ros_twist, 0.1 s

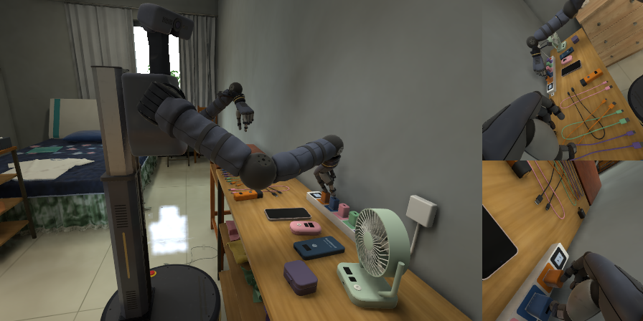R 655 -193 86, 41 -13 -90, 1 99 -14, 22, tips 15 21 124, 14 73 126, 7 44 74, -10 40 66, -21 39 60. L 414 264 259, 4 0 -100, -28 96 -1, 27, tips 15 -17 124, 15 -76 125, 6 -43 74, -10 -40 66, -21 -39 60. Base. Camera 140 -950 442, 21 94 -28, 98 -21 3

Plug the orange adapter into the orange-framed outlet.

right_twist: {linear: {x: -0.035, y: -0.012, z: 0.200}, angular: {x: 0.06, y: 0.11, z: -0.11}}
right_gripper: {position: 0.029}
right_thumb: {thumb_x: 0.000, thumb_y: 0.000, thumb_z: 0.000}
right_index: {index_x: 0.000, index_y: 0.000, index_z: 0.000}
right_middle: {middle_x: 0.000, middle_y: 0.000, middle_z: 0.000}
right_ring: {ring_x: 0.000, ring_y: 0.000, ring_z: 0.000}
right_little: {little_x: 0.000, little_y: 0.000, little_z: 0.000}
left_twist: {linear: {x: 0.175, y: -0.055, z: -0.135}, angular: {x: 0.04, y: -0.34, z: -0.14}}
left_gripper: {position: 0.027}
left_thumb: {thumb_x: 0.000, thumb_y: 0.000, thumb_z: 0.000}
left_index: {index_x: 0.000, index_y: 0.000, index_z: 0.000}
left_middle: {middle_x: 0.000, middle_y: 0.000, middle_z: 0.000}
left_ring: {ring_x: 0.000, ring_y: 0.000, ring_z: 0.000}
left_little: {little_x: 0.000, little_y: 0.000, little_z: 0.000}
cmd_vel: {linear: {x: 0.000, y: 0.000}, angular: {z: 0.00}}
